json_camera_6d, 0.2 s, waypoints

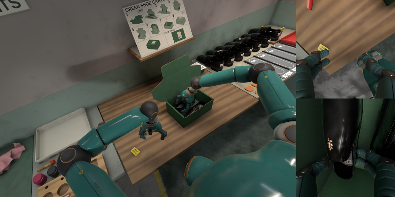R 228 57 1019, -23 63 74, 58 70 -41, 51, tips 0 -35 146, 12 33 147, -12 32 146. L 27 196 747, 9 64 76, 98 8 -19, 74, tips 0 46 146, 12 -45 146, -12 -45 146. Base. Camera 824, -14 -70 -70
{"right": {"position": [0.228, 0.057, 1.019], "rotation": [0.778, -0.340, 0.528, 0.585, 0.699, -0.412], "gripper": 0.051, "thumb": [0.000, -0.035, 0.146], "index": [0.012, 0.033, 0.147], "middle": [-0.012, 0.032, 0.146]}, "left": {"position": [0.027, 0.196, 0.747], "rotation": [0.181, -0.760, 0.624, 0.979, 0.079, -0.187], "gripper": 0.074, "thumb": [0.000, 0.046, 0.146], "index": [0.012, -0.045, 0.146], "middle": [-0.012, -0.045, 0.146]}, "base": [0.000, 0.000, 0.000]}

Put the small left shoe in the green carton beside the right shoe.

{"right": {"position": [0.230, 0.058, 1.020], "rotation": [0.779, -0.339, 0.528, 0.583, 0.701, -0.410], "gripper": 0.056, "thumb": [0.000, -0.037, 0.145], "index": [0.012, 0.039, 0.147], "middle": [-0.012, 0.035, 0.146]}, "left": {"position": [0.027, 0.196, 0.747], "rotation": [0.181, -0.760, 0.624, 0.978, 0.074, -0.193], "gripper": 0.075, "thumb": [0.000, 0.047, 0.145], "index": [0.012, -0.045, 0.146], "middle": [-0.012, -0.045, 0.146]}, "base": [0.000, 0.000, 0.000]}
